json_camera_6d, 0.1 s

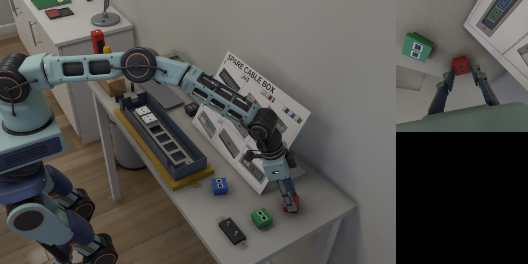R 274 195 1229, 38 77 52, 20 -62 76, 44. Base. Camera 974, 0 -77 -64
{"arm": {"position": [0.274, 0.195, 1.229], "rotation": [-0.903, 0.184, 0.389, 0.202, -0.617, 0.761], "gripper": 0.044}, "base": [0.000, 0.000, 0.000]}

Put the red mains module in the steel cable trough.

{"arm": {"position": [0.274, 0.182, 1.219], "rotation": [-0.903, 0.185, 0.388, 0.202, -0.615, 0.762], "gripper": 0.034}, "base": [0.000, 0.000, 0.000]}
